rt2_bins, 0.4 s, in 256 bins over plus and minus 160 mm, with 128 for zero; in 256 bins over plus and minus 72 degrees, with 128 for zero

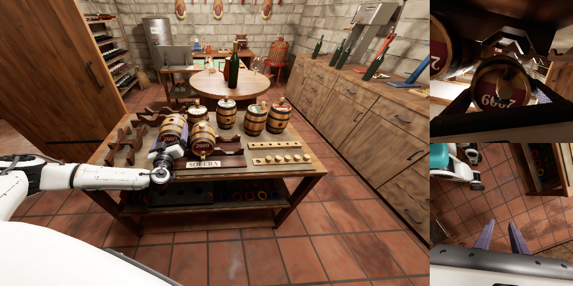R 321 -389 270, 0 0 -100, 98 -18 0, 38. L 575 390 157, 92 39 0, -36 86 -36, 123. Base. Head 20 42. Camera 149 29 555, 70 25 -67, 34 -94 0

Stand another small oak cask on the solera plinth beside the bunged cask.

0 128 128 128 128 128 128 178 128 128 99 128 127 128 30 128 128 128 128 128
